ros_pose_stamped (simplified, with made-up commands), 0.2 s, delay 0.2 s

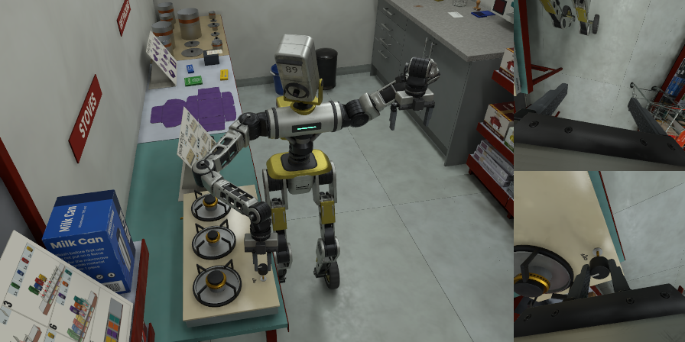R 568 -252 140, 27 -4 -96, 16 99 0, 33. L 330 310 490, 0 0 -100, 0 100 0, 110. Base. Camera 1514 -320 1285, -79 6 -61, 13 99 -6
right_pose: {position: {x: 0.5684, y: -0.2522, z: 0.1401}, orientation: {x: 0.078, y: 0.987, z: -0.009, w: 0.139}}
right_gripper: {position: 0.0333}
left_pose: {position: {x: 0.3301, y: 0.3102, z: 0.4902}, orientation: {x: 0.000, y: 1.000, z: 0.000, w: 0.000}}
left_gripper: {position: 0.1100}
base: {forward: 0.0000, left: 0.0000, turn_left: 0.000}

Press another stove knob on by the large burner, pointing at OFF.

right_pose: {position: {x: 0.5685, y: -0.2536, z: 0.1217}, orientation: {x: 0.079, y: 0.987, z: -0.009, w: 0.139}}
right_gripper: {position: 0.0235}
base: {forward: -0.0001, left: 0.0000, turn_left: 0.000}
